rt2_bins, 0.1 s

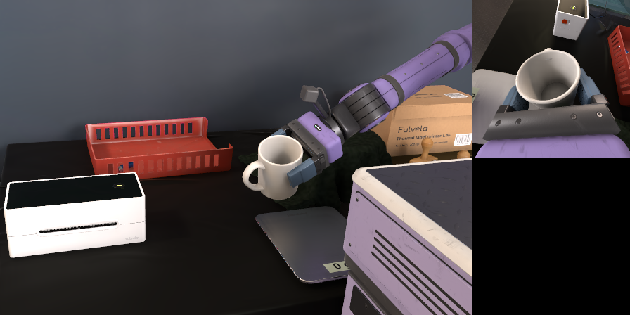R 561 289 119, -6 87 -49, 93 23 29, 77. Camera -238 666 485, 87 -31 -38, -32 -95 6

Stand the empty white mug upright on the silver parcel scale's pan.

0 115 122 124 135 141 129 73
